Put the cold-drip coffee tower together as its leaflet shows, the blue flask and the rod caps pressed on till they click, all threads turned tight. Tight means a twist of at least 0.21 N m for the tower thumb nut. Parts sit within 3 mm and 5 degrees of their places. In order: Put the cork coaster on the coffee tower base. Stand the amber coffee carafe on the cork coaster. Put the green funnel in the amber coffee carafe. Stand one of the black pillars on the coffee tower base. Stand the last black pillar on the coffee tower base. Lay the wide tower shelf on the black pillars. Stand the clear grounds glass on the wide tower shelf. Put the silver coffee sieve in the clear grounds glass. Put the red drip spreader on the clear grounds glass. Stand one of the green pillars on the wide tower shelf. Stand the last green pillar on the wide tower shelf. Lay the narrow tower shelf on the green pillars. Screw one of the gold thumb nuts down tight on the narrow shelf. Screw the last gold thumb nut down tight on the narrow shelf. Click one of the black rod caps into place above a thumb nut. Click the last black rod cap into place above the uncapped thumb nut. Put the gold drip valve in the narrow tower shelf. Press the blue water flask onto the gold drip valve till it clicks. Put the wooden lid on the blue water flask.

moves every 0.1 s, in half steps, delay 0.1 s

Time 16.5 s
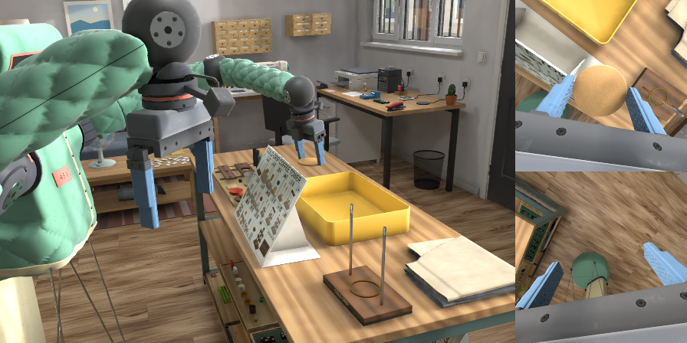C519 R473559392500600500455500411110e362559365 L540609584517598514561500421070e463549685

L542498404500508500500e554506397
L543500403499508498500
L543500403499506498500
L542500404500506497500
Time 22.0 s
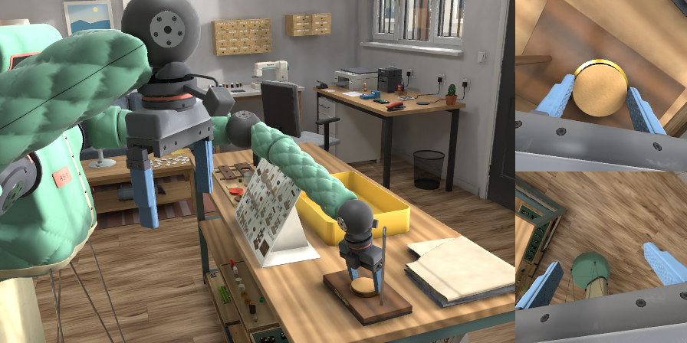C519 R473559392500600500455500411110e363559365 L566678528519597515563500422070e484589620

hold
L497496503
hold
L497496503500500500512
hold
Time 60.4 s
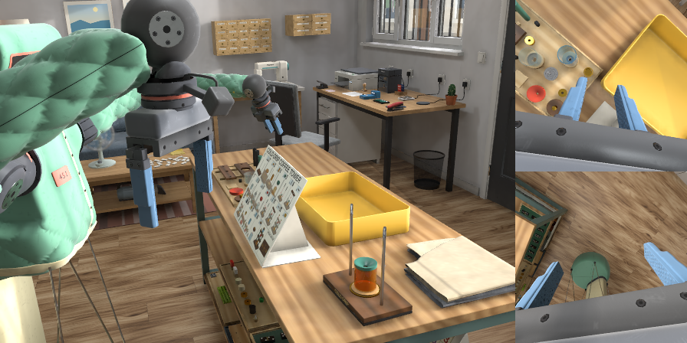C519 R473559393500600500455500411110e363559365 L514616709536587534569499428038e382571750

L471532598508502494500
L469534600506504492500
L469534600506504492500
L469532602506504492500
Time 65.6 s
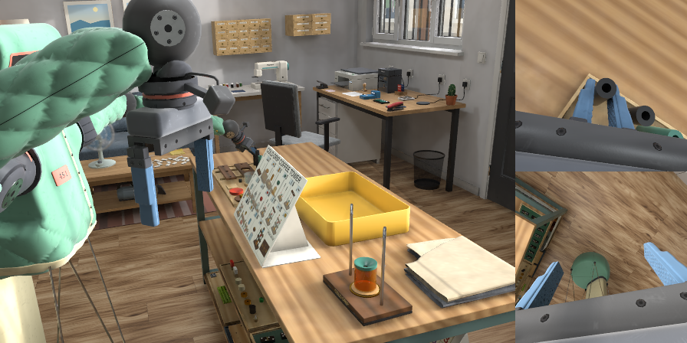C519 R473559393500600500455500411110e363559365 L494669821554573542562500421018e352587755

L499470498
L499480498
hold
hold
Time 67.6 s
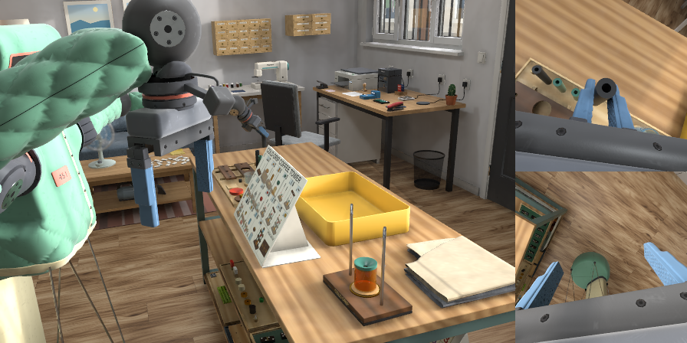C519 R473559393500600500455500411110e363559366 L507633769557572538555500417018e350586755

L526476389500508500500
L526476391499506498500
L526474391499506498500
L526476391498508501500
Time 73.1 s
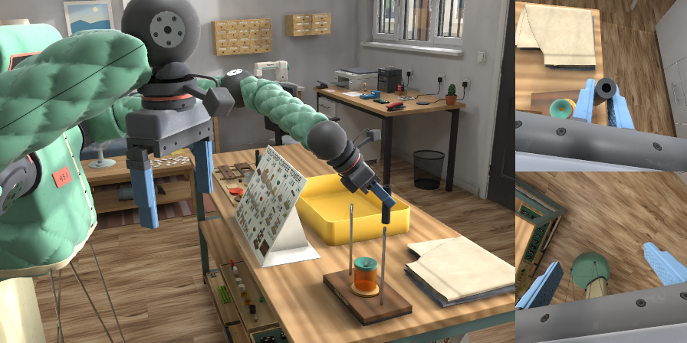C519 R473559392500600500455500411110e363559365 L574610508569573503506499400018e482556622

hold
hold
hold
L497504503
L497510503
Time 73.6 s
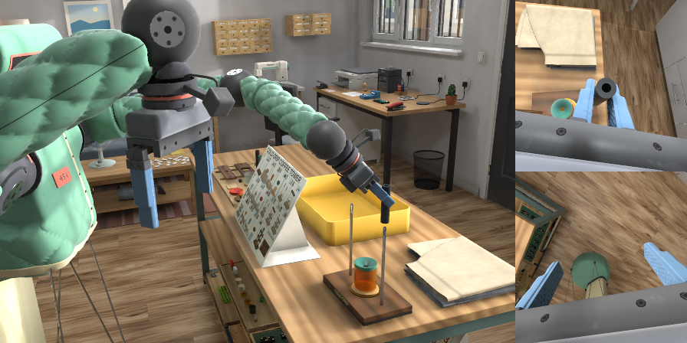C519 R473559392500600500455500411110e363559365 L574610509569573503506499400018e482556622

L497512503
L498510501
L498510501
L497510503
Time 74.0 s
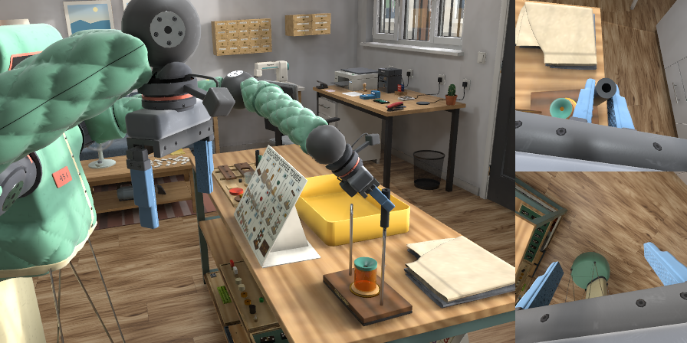C519 R473559392500600500455500411110e363559365 L574614509569573503506499400018e482558622

L497516503
L497524503
L497524503
L497518503
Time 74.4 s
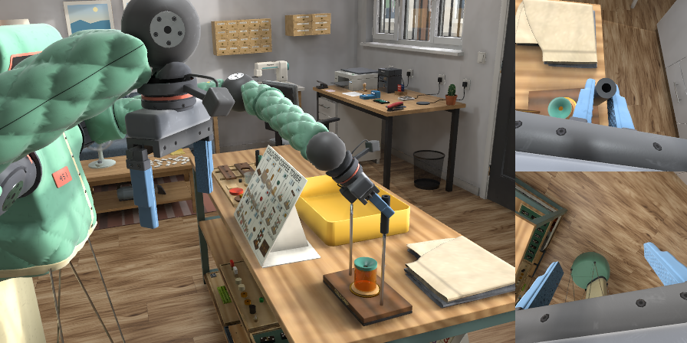C519 R473559392500600500455500411110e363559365 L574618509569573503506499400018e483560622

L497512503
L497510503
hold
hold
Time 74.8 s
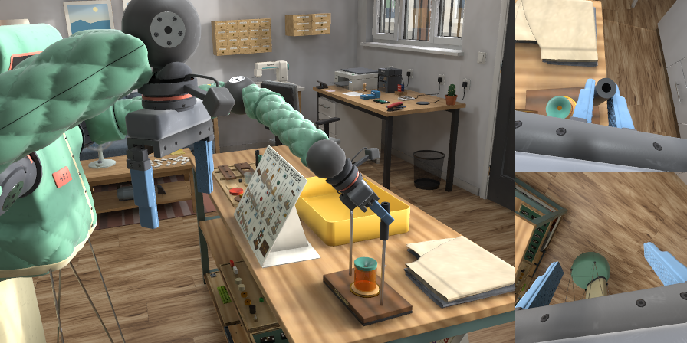C519 R473559392500600500455500411110e363559365 L574622509569573503506499400018e483561622

hold
L497518503
L497542503
L497560503
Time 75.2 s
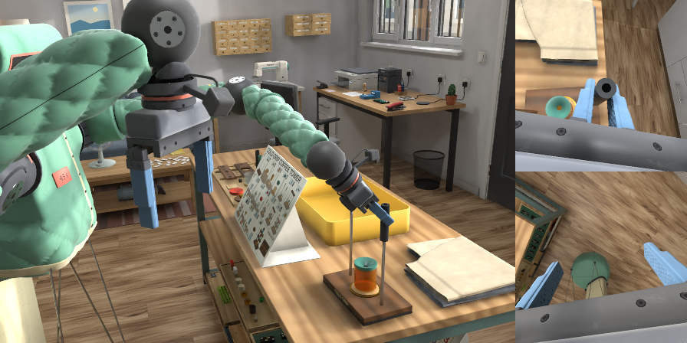C519 R473559392500600500455500411110e363559365 L574625509569573503506499400018e483564622

L497562503
L497566503
L497568503
L497564503
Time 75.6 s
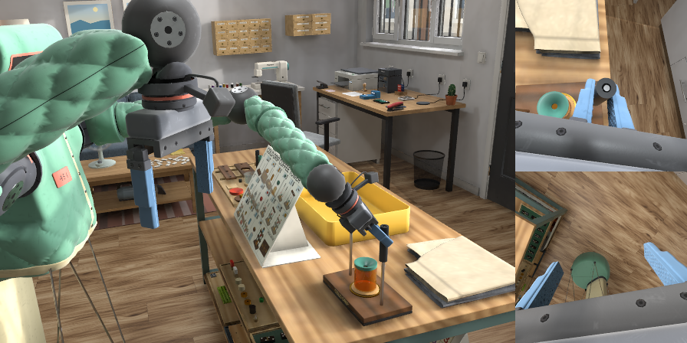C519 R473559392500600500455500411110e363559365 L574639509569573503506499400018e484572620

L497568503
L497566503
L497566503
L497560503
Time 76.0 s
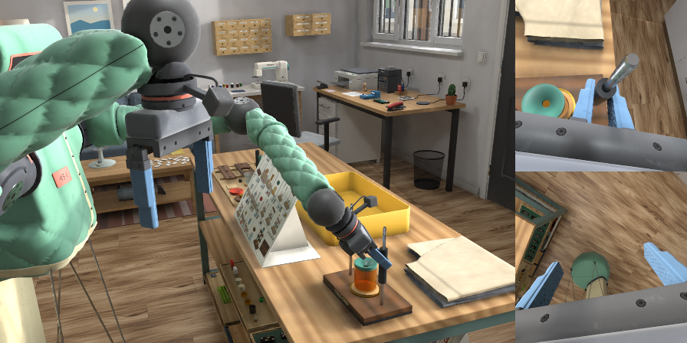C519 R473559392500600500455500411110e363559365 L574655509569573503506499400018e485580618

L497552503
L497536503
L497522503
L497514503
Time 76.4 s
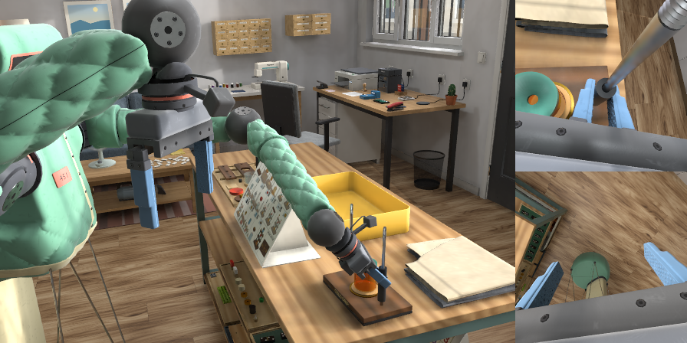C519 R473559392500600500455500411110e363559365 L574665509569573503506499400018e485585617

L497510503
L497504503
hold
hold
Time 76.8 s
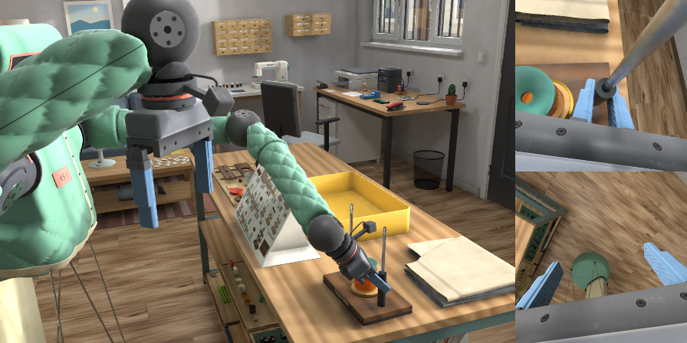C519 R473559392500600500455500411110e363559365 L574667509569573503506499400018e485586617

L497498503500500500512
hold
hold
hold
hold
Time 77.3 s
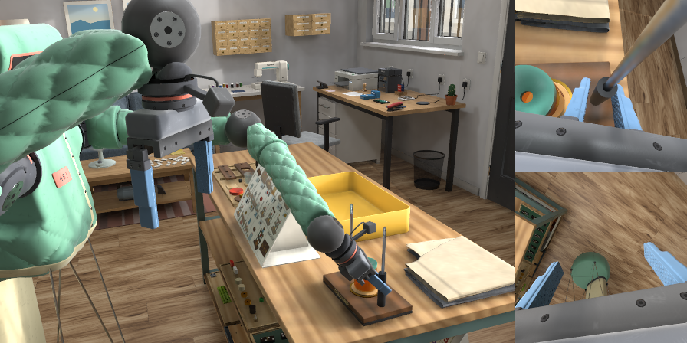C519 R473559392500600500455500411110e363559365 L574668509569573503506499400030e485586617

L498496501
hold
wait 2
L497468503
L497438503
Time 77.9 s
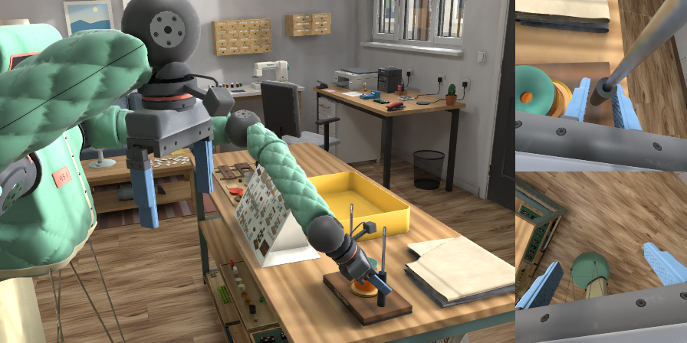C519 R473559392500600500455500411110e363559365 L574666509569573503506500400030e485585617

L498410501
L497396503
L498386504
L500384503
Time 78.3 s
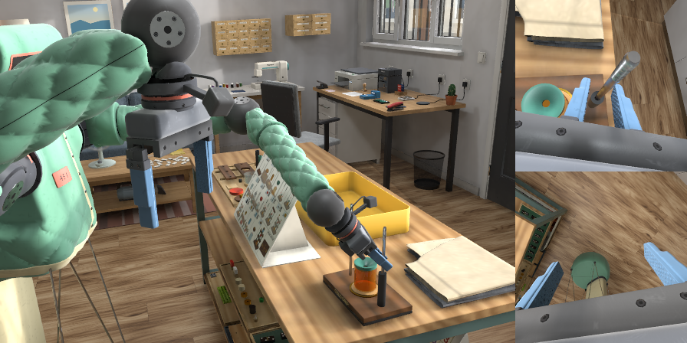C519 R473559392500600500455500411110e363559365 L574645509569572503506499400030e484573620

L497384503
L495392510
L488408539
L479430571500498500508
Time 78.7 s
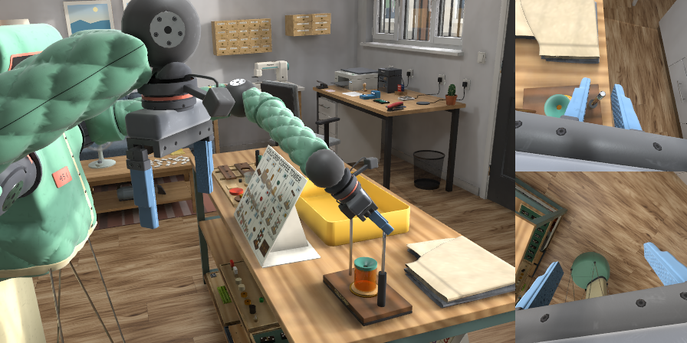C519 R473560392500600500455500411110e363559365 L573622512569573504506500400030e483560626

L472458594
L469478605500498500500
L467488612500496500500
L467488609500494500500
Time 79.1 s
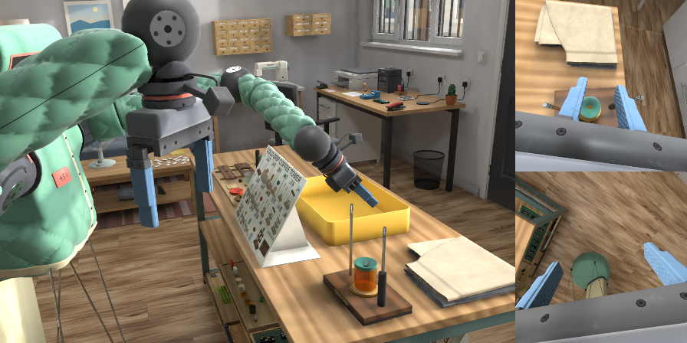C519 R473559393500600500455500411110e363559365 L566616534569572504507499400038e479555647

L467488609500494500500
L465490611500494500500
L465492611501492502500
L468492611501492502500
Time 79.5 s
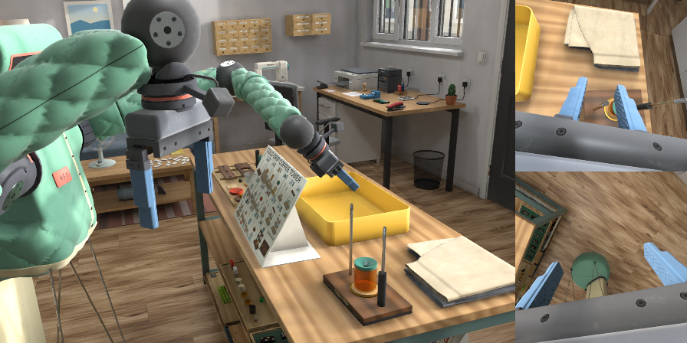C519 R473559392500600500455500411110e362559365 L559614557569572508512499401038e472553668

L468492611500492500500
L465494611500494500500
L464494612501494502500
L467492609501492502500
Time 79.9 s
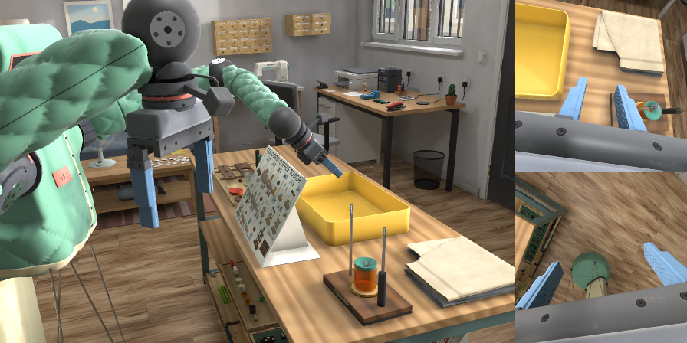C519 R473559393500600500455500411110e363559365 L552613580568572511516500401038e462553688

L467490612500492500500
L467490609500494500500e447502574
L467492609500494500500
L465492611500492500500
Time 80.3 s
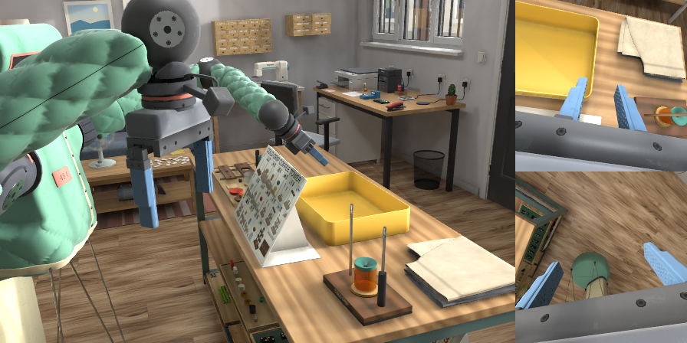C519 R473559392500600500455500411110e363559365 L546612604568572514521500402038e449554707

L467492609500492500500
L468490608500494500500
L467492612501494502500e432512563
L465492611501494502500e430512560
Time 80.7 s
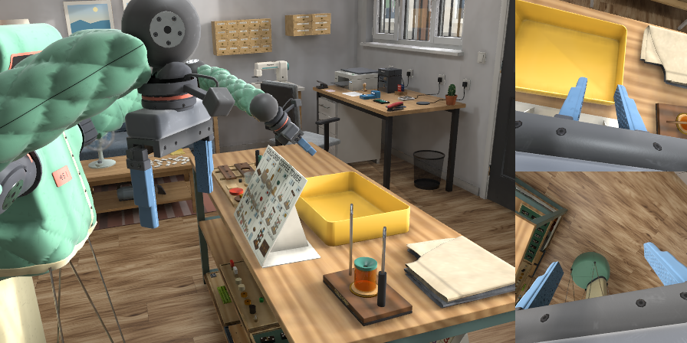C519 R473559392500600500455500411110e363559365 L539610628567572518526500403038e432557723

L466490605500494500500e430514554
L467492609500492500500
L467492609500492500500
L467492609500494500500
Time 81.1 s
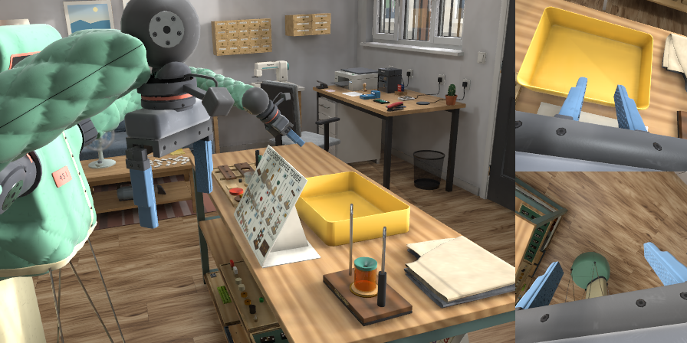C519 R473559392500600500455500411110e363560365 L532609650566572521531500405038e414561736

L467494609500494500500
L467496609500492500500e425520538
L466496608500492500500
L465498611500494500500
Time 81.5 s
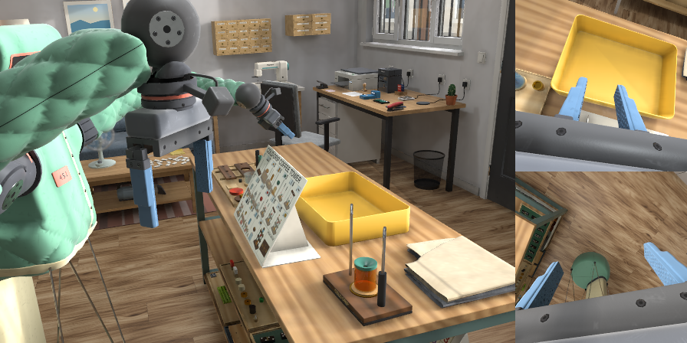C519 R473559392500600500455500411110e363559365 L525608674565572524536500407038e395567746

L466508608500494500500
L467514609500492500500
L467524607500494500500
L469534602500494500500
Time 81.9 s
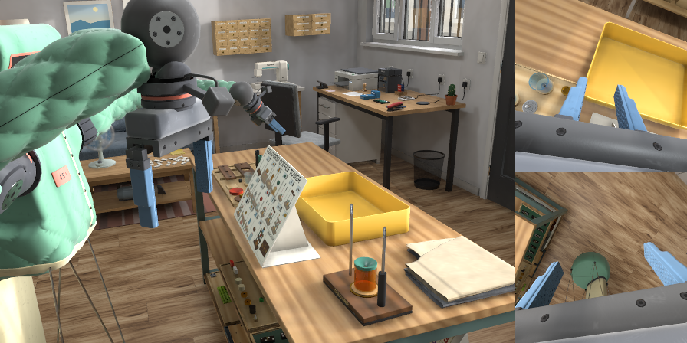C519 R473559393500600500455500411110e363559365 L518611697564572527539499408038e377575752

L467538604500492500500
L468536601500494500500
L466538602500494500500
L468536601502494499500
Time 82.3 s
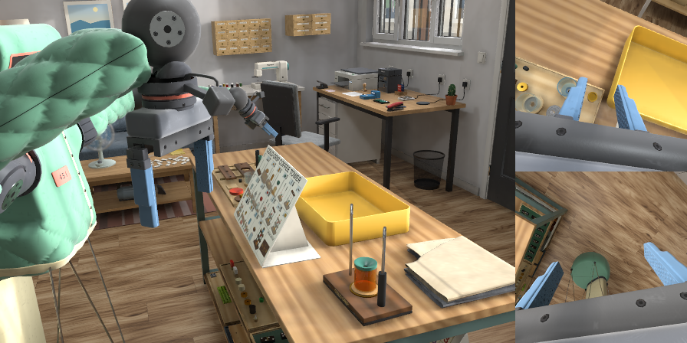C519 R473559393500600500455500411110e363559365 L511620719562573530544499410038e361582754

L468536601502494499500
L469536600500494500500
L468538598500494500500e459520498
L468538601500494500500e459524498
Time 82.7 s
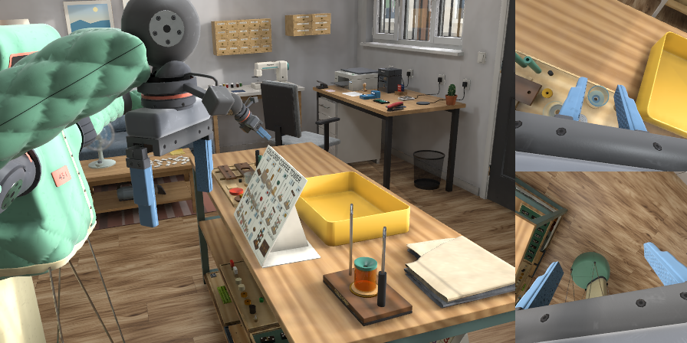C519 R473559393500600500455500411110e363559366 L505629741561572533548500412038e349586755

L468536601500494500500
L468536598500494500500
L466538599500494500500
L468536601502494499500e475510498
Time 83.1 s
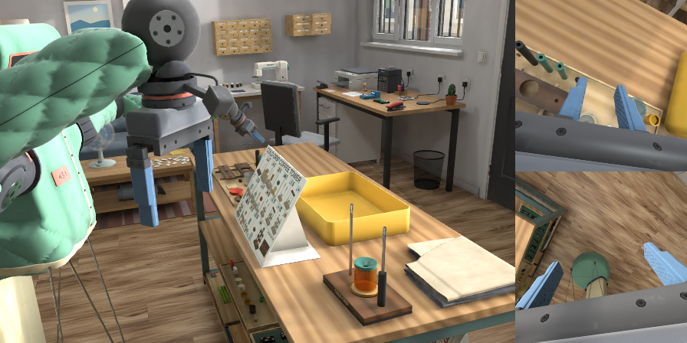C519 R473559393500600500455500411110e363559365 L498638763559573535551499414038e340590754

L468534598502494499500e480508498
L469536600e487510498
L469534597
L468534595
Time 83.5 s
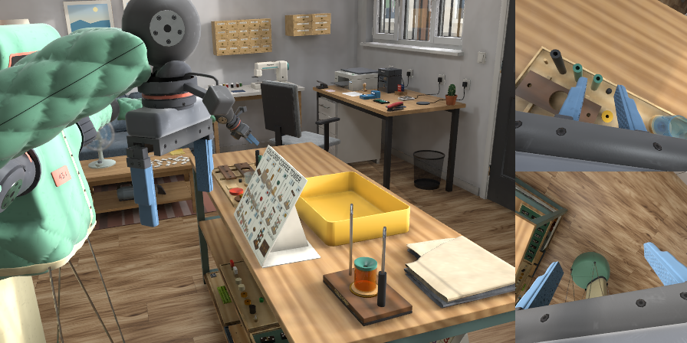C519 R473559393500600500455500411110e363559365 L492646785559572537553500415038e334592754

L469534587
L476524573e503504500
L483516551
L489508530
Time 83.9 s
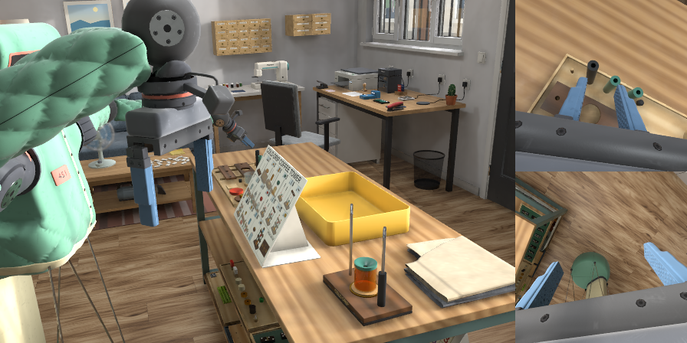C519 R473559393500600500455500411110e363559365 L487653801559572537553499416038e333592753

L495502512
hold
hold
hold
hold
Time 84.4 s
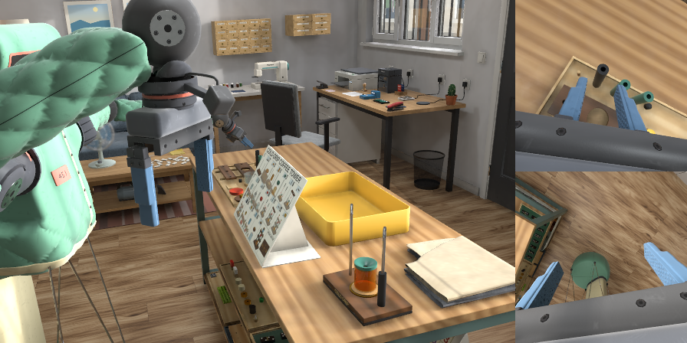C519 R473559393500600500455500411110e363559365 L486653803559572537554500416038e333592753

hold
L499496496
L500494494
hold
L497496497
hold
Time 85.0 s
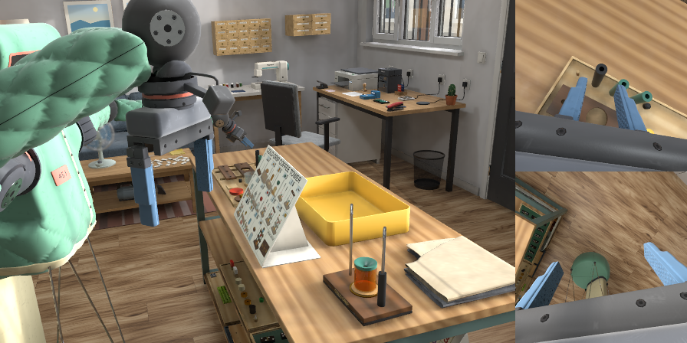C519 R473559393500600500455500411110e363559365 L486653802559572537554500416038e333592753

L499496498500500500489
L504506502
L511522507
L516538510
L520544514
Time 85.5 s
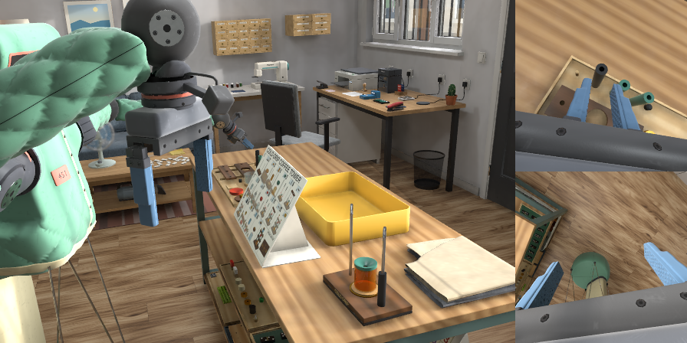C519 R473559393500600500455500411110e363559365 L488657803558572537554500416027e337591754

L521544516
L520538514
L520532512
L520526512
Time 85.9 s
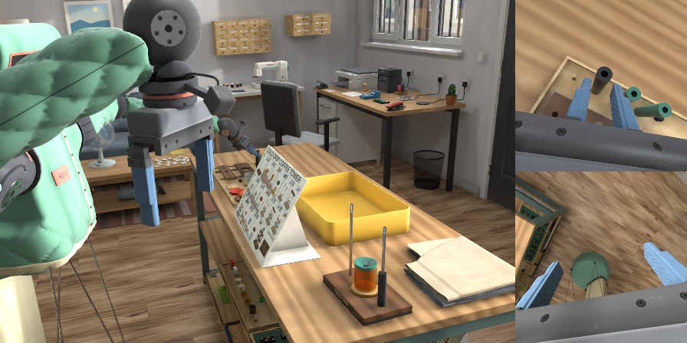C519 R473559393500600500455500411110e363559365 L493667807558572537554500416027e346588755

L518518511
L512512508
L505504503
L502498499
